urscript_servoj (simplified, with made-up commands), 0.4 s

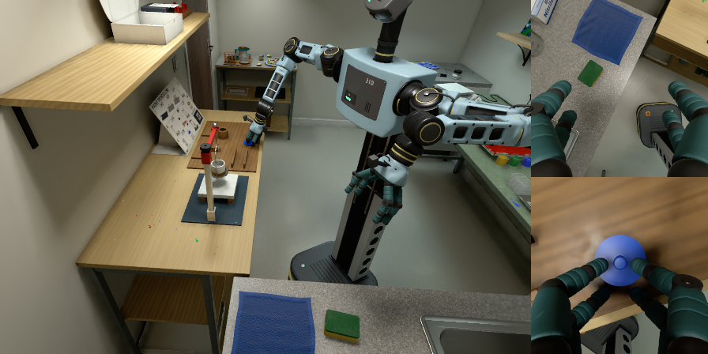R joints 69 91 -124 102 -136 33 3, 295 -529 31, 19 -22 -96, -76 -65 0, 22, tips 19 -19 131, 19 19 131, -19 19 131, -19 -19 131. L joints 59 109 -51 131 -86 67 -68, 402 388 374, 42 -3 -91, -9 -100 0, 99, tips 19 58 131, 19 -57 131, -19 -58 131, -19 58 131. Torso joints 925. Base. Camera 909 777 886, -38 -70 -60, -89 45 4
right: servoj([1.1958, 1.5969, -2.1654, 1.7855, -2.3775, 0.5779, 0.0603])
right: rq_move(205)
right: set_thumb([0.019, -0.019, 0.131])
right: set_index([0.019, 0.019, 0.131])
right: set_middle([-0.019, 0.019, 0.131])
right: set_ring([-0.019, -0.019, 0.131])
left: servoj([1.0240, 1.9005, -0.8829, 2.2869, -1.5010, 1.1752, -1.1811])
left: rq_move(29)
left: set_thumb([0.019, 0.058, 0.131])
left: set_index([0.019, -0.057, 0.131])
left: set_middle([-0.019, -0.058, 0.131])
left: set_ring([-0.019, 0.058, 0.131])
set_torso([0.925])
set_base([0.000, 0.000, 0.0000])

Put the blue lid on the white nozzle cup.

right: servoj([1.1954, 1.5963, -2.1656, 1.7851, -2.3786, 0.5774, 0.0614])
right: rq_move(230)
right: set_thumb([0.019, -0.013, 0.131])
right: set_index([0.019, 0.012, 0.131])
right: set_middle([-0.019, 0.012, 0.131])
right: set_ring([-0.019, -0.012, 0.131])
left: rq_move(27)
left: set_index([0.019, -0.058, 0.131])
set_base([0.000, 0.000, 0.0002])
